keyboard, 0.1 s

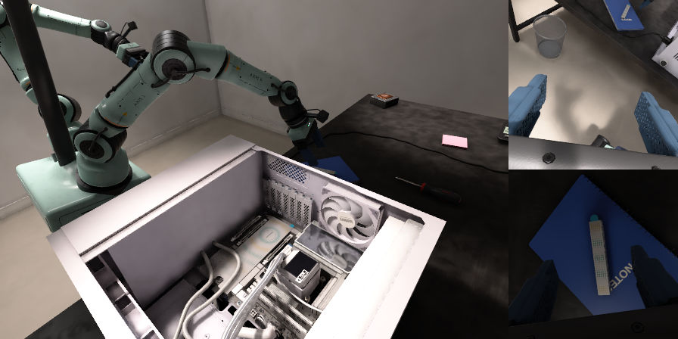R 161 473 736, 46 89 -2, -42 20 -88, 77. L -395 256 1049, 78 57 -25, -22 -12 -97, 94. Camera 570, -4 58 81, 100 8 0

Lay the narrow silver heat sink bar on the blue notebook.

R> a3 r10 i1 l4 z8
